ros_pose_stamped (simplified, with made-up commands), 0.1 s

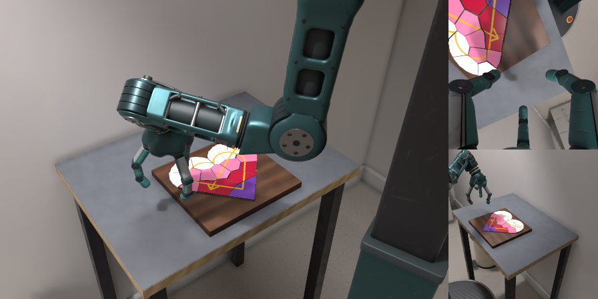R 347 38 110, 0 0 -100, -15 99 0, 89, tips 0 -53 153, 46 26 152, -46 26 152. Base. Camera -137 568 731, 44 -66 -61, -83 -55 0
pose: {position: {x: 0.3470, y: 0.0382, z: 0.1098}, orientation: {x: -0.073, y: 0.997, z: -0.002, w: 0.002}}
gripper: {position: 0.0894}
thumb: {thumb_x: 0.0000, thumb_y: -0.0533, thumb_z: 0.1527}
index: {index_x: 0.0457, index_y: 0.0264, index_z: 0.1525}
middle: {middle_x: -0.0458, middle_y: 0.0265, middle_z: 0.1523}
base: {forward: 0.0000, left: 0.0000, turn_left: 0.000}

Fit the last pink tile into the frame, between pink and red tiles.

finished: true
